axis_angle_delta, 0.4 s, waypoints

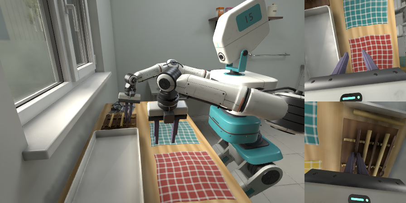R 645 -140 27, 14 0 -99, 99 2 14, 10. L 474 270 132, 0 -26 -97, -100 -1 0, 52. Base. Camera 561 803 485, -7 -94 -34, -100 8 -1

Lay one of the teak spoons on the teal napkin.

right position: -0.5 0.0 3.4; gripper: 0.9
base: 0.0 0.0 0.0
